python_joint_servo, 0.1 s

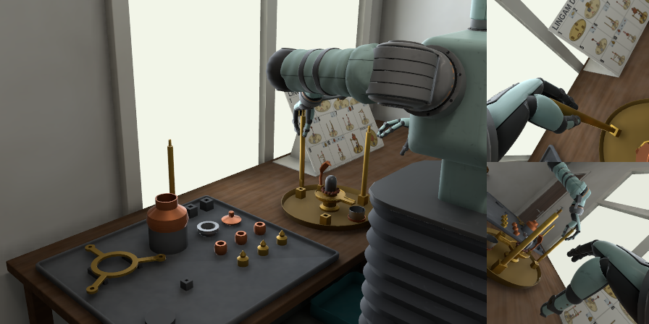R joints -2 29 26 87 133 -98 -52, 378 -370 152, 36 52 -78, 44 64 63, 81, tips 13 -9 103, 20 89 104, 5 89 105. L joints 87 10 -86 67 71 -67 88, 528 -128 210, 0 0 -100, -94 34 0, 7, tips 12 -29 104, 20 -48 105, 5 -49 105. Torso joints 346. Base. Camera -409 1063 698, 66 -66 -36, -71 -70 0
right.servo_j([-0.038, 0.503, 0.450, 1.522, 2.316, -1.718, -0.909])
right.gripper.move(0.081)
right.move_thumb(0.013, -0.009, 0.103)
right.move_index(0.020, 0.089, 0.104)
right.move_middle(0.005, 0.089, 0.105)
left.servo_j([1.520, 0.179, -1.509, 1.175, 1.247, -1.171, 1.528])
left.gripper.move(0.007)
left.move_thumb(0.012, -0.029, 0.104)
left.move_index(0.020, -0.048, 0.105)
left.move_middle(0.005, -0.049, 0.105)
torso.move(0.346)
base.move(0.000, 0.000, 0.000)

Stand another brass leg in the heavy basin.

right.move_thumb(0.013, -0.010, 0.103)
left.servo_j([1.519, 0.181, -1.510, 1.177, 1.245, -1.171, 1.529])
left.gripper.move(0.000)
left.move_thumb(0.014, -0.042, 0.100)
left.move_index(0.019, -0.041, 0.103)
left.move_middle(0.005, -0.044, 0.103)
